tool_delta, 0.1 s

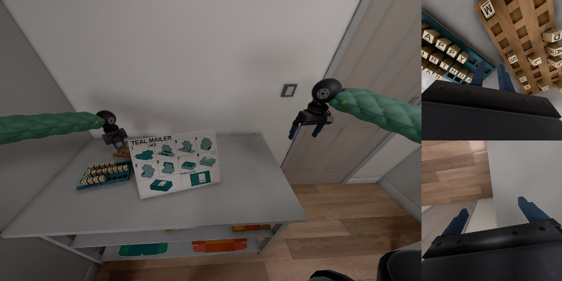R 431 396 523, 0 100 0, -99 0 -15, 110. L -541 580 631, 0 100 0, 75 0 66, 28. Base. Camera 1478, 0 63 78, 100 0 0

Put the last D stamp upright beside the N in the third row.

R500500500 L515524500500500520500
